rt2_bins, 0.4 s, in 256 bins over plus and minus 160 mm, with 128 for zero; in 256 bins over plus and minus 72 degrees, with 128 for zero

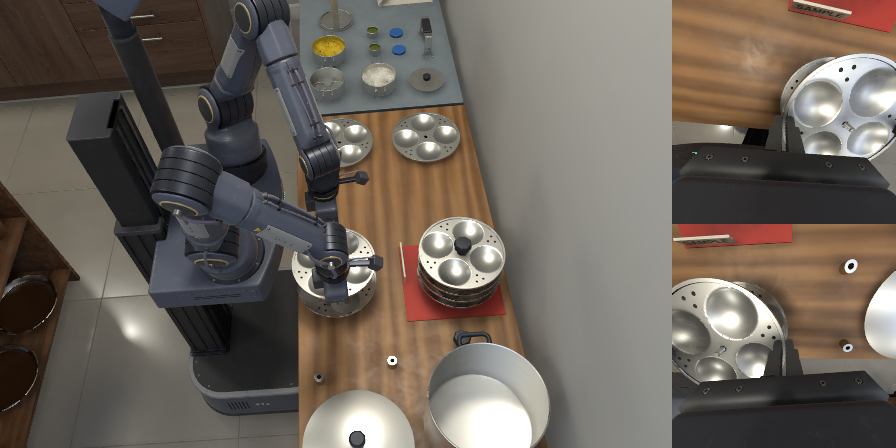R 308 -285 130, 0 6 -100, 6 -100 -6, 5. L 296 -96 129, 0 -6 -100, 6 -100 6, 5. Base. Camera 364 -916 1276, -4 58 -81, 100 -4 -7

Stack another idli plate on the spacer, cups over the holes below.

0 128 127 96 128 128 128 255 128 127 96 128 128 128 255 128 128 128
